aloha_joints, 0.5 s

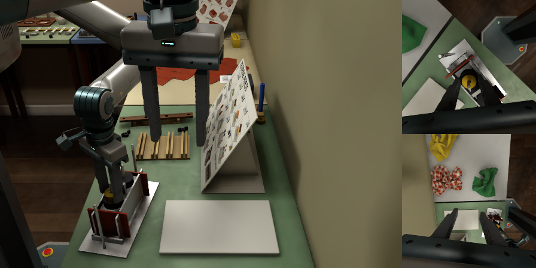R joints 110 54 -101 91 -78 95 -46, 627 -398 449, 0 0 -100, -99 13 0, 60. L joints 64 -6 -95 95 64 -91 -26, 413 -172 119, 0 1 -100, -79 61 0, 47. Torso joints 925. Base. Camera 694 -874 758, -6 84 -54, 100 6 -1
[1.116, -0.101, -1.657, 1.659, 1.113, -1.582, -0.446, 0.37, 1.927, 0.945, -1.759, 1.590, -1.365, 1.664, -0.806, 0.47, 0.925, 0.000, 0.000, 0.000]

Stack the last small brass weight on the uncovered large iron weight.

[1.187, -0.020, -1.588, 1.788, 1.189, -1.649, -0.427, 0.37, 1.927, 0.944, -1.759, 1.590, -1.365, 1.664, -0.804, 0.47, 0.925, 0.000, 0.000, 0.000]
